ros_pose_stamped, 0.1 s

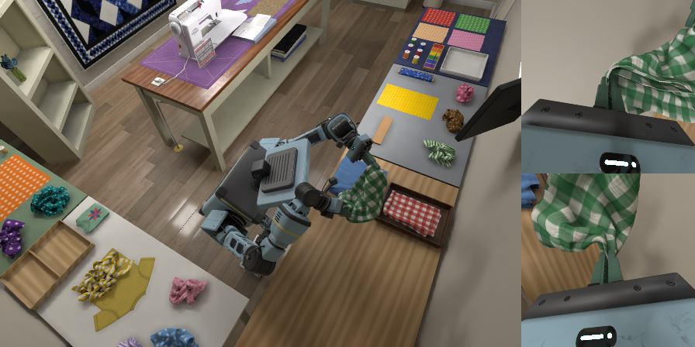R 541 -47 550, 69 31 -66, 72 -16 67, 4. L 569 125 657, 84 -54 -9, -20 -15 -97, 3. Base. Camera 568 -606 1576, -33 46 -82, 87 49 -8
right_pose: {position: {x: 0.5413, y: -0.0475, z: 0.5496}, orientation: {x: 0.655, y: 0.633, z: 0.389, w: 0.139}}
right_gripper: {position: 0.0037}
left_pose: {position: {x: 0.5694, y: 0.1245, z: 0.6568}, orientation: {x: -0.430, y: 0.601, z: -0.626, w: 0.250}}
left_gripper: {position: 0.0026}
base: {forward: 0.0000, left: 0.0000, turn_left: 0.000}

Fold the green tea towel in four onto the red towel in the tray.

right_gripper: {position: 0.0051}
left_pose: {position: {x: 0.5672, y: 0.1256, z: 0.6760}, orientation: {x: -0.426, y: 0.606, z: -0.611, w: 0.279}}
left_gripper: {position: 0.0038}
